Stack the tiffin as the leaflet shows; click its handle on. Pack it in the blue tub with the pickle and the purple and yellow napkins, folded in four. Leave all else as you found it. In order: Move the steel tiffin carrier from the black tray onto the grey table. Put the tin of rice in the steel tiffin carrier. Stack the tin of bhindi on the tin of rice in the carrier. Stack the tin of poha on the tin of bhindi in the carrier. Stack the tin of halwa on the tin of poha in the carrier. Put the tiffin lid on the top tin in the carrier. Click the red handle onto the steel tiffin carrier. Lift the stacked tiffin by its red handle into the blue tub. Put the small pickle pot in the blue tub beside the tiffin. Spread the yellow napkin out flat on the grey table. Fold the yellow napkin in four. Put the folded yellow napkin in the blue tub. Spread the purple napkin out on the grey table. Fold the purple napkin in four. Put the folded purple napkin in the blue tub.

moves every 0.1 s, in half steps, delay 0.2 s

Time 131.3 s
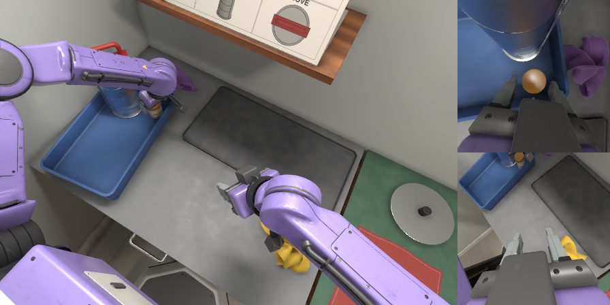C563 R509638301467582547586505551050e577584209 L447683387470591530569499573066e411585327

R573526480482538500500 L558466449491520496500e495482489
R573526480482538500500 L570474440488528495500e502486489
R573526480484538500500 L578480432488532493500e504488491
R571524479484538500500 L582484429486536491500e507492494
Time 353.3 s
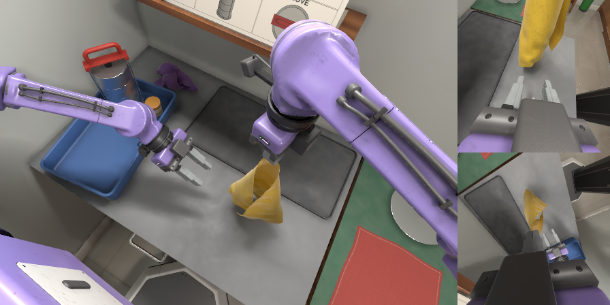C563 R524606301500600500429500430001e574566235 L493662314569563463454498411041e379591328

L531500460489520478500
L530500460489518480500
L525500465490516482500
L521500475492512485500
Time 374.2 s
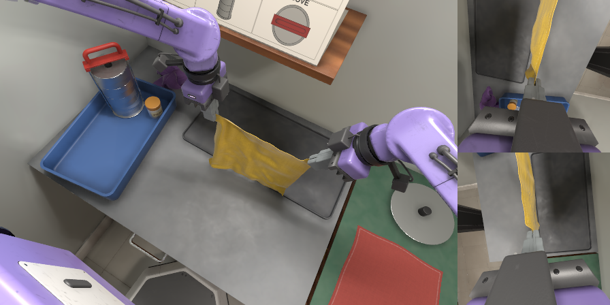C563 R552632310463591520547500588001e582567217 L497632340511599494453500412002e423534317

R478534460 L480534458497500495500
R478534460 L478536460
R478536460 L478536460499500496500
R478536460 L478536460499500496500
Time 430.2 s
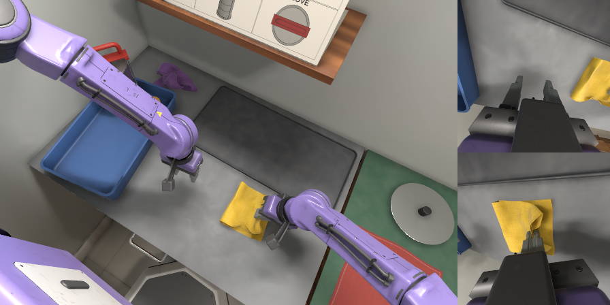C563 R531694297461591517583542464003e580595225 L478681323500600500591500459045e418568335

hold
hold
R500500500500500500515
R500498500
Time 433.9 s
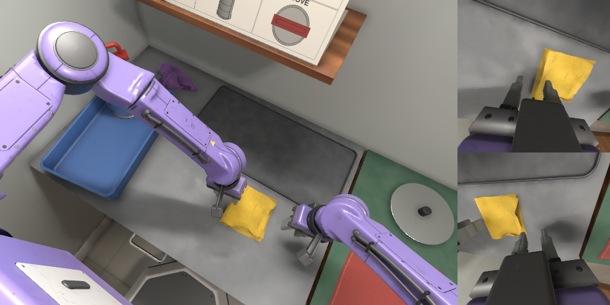C563 R549680285476597510589526462030e586583212 L508689309507600496590492458044e444580329

L510528498e511524493
L506520499e505520497
L504514499e505512497
Le500510500
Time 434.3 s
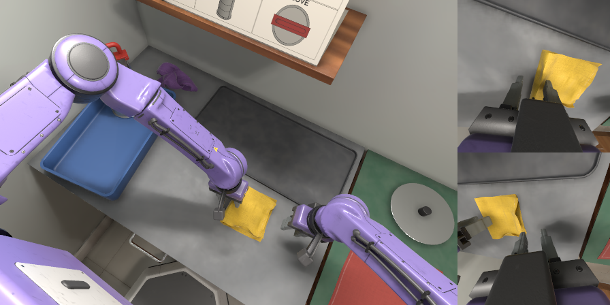C563 R549680285476597510589526462030e586583212 L510695309508600496590491457044e446584328

hold
hold
hold
hold
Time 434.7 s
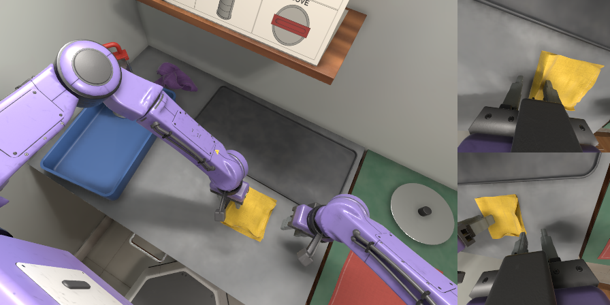C563 R549680285476597510589526462030e586583212 L511697308508600496590491457044e446586328

L500502500
L500504500
hold
L500504500
hold
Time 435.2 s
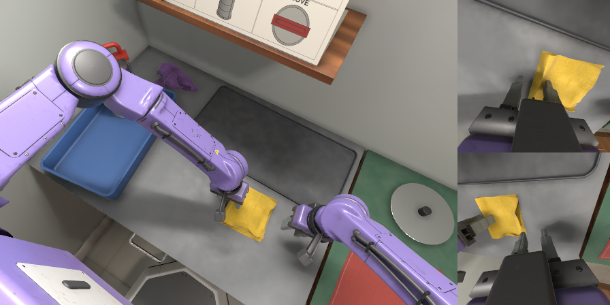C563 R549680285476597510589526462030e586583212 L511697308508600496590491457044e446587328

L500504498
L500506498
L502506500500500500494
L504504499
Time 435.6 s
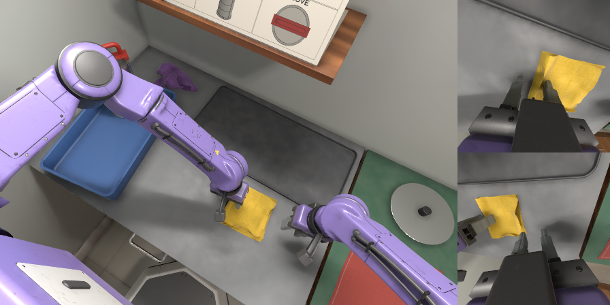C563 R549680285476597510589526462030e586583212 L511698308508600496590491457044e446587328

L506502499500500500494
L507502496
L507502496500500500494
L509500496
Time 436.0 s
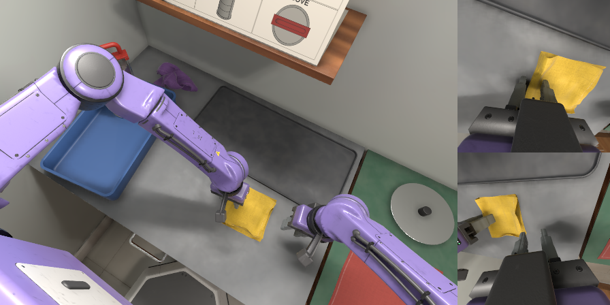C563 R549680285476597510589526462030e586583212 L511699308508600496590491457033e447588327

L509502496500500500493
L509502496
L507502496500500500493
L509502496
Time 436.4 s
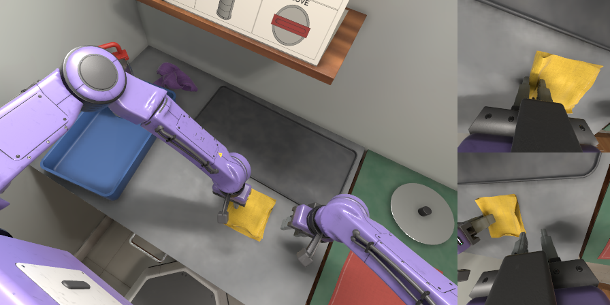C563 R549680285476597510589526462030e586583212 L513699307508600496590491457020e448588327

L507504496500500500495
L507504496
L505504497500500500496
hold
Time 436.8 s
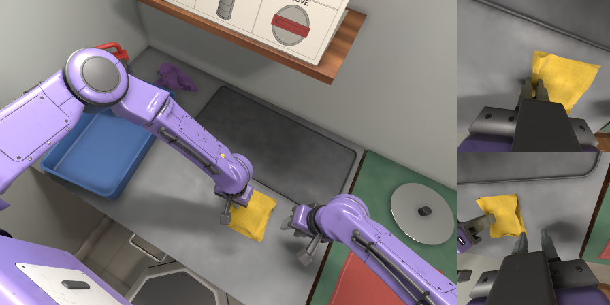C563 R549680285476597510589526462030e586583212 L514699307508600496590491457012e449588326

L503504497500500500496
hold
L504506499
L504506499
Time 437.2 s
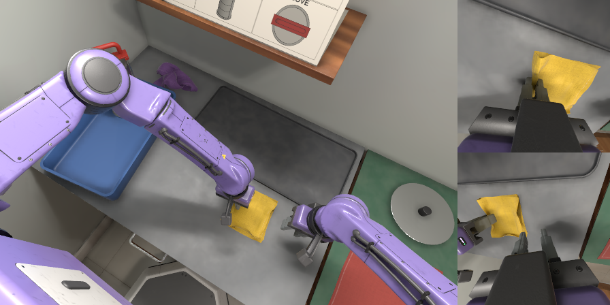C563 R549680285476597510589526462030e586583212 L515699306508600496590491457011e450588326

L504504499
hold
hold
hold
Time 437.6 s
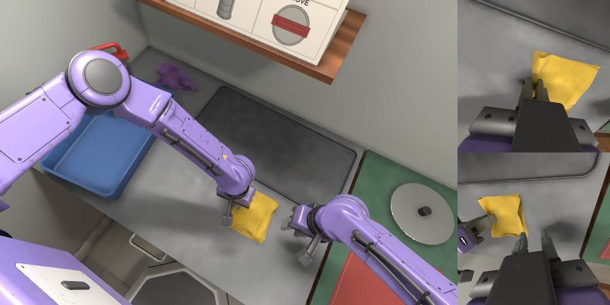C563 R549680285476597510589526462030e586583212 L515699306508600496590491457011e450588325

L502490500
L501480498500498502500
L505464497501498504500
L507452494501498506500
L510444491503498505500
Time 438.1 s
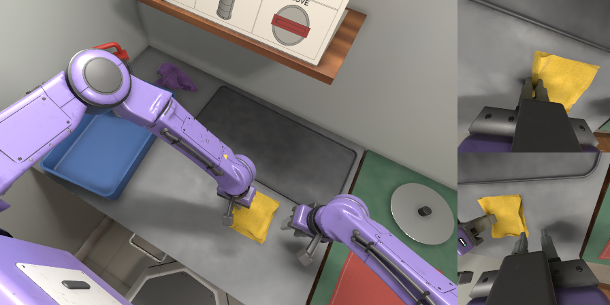C563 R549680285476597510589526462030e586583212 L516697306508600496590491457011e450587325

L512442491504500507500e511466493
L515442492504500507500e507468494
L515442492502500508500
L513442495504500507500
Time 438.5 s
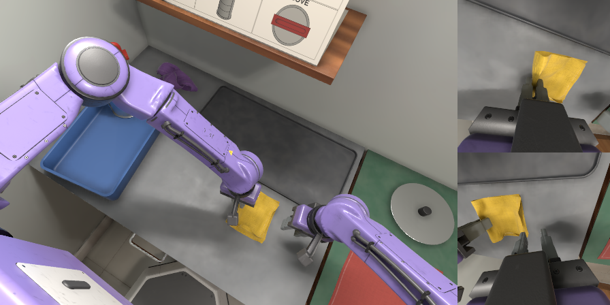C563 R549680285476597510589526462030e586583212 L517689305505600498591495458011e452581325

L509442494504500507500
L501440498504500507500
L494440501e492462500
L489440505501500506500e486464503
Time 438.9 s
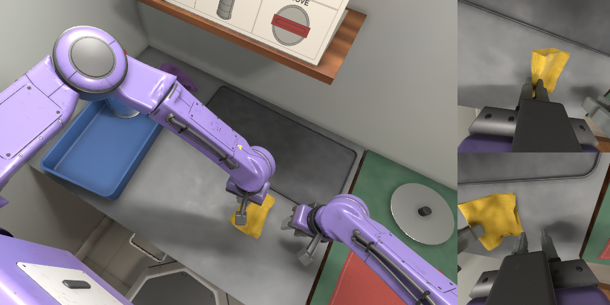C563 R549680285476597510589526462030e586583212 L519680304501600500591499458011e453576323

L483442508502500508500e484466504
L480444511
L474450512504500507500
L467458516
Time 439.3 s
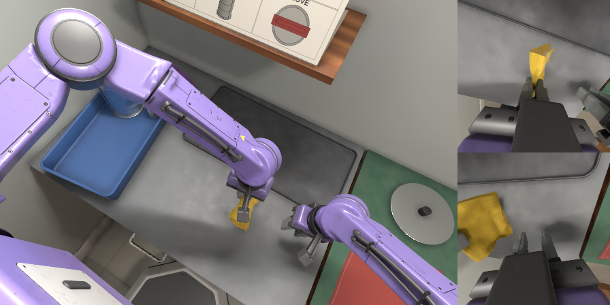C563 R549680285476597510589526462030e586583212 L518671304498600501591502458011e452569324

L460464522504500507500
L453468526e462474513
L453470526502500508500e460478514
L456474523
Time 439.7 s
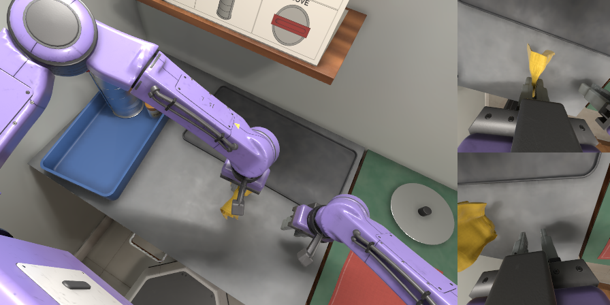C563 R549680285476597510589526462030e586583212 L514663306495600503591506458011e447563324

L465480519501500506500
L478486511
L489494505
hold
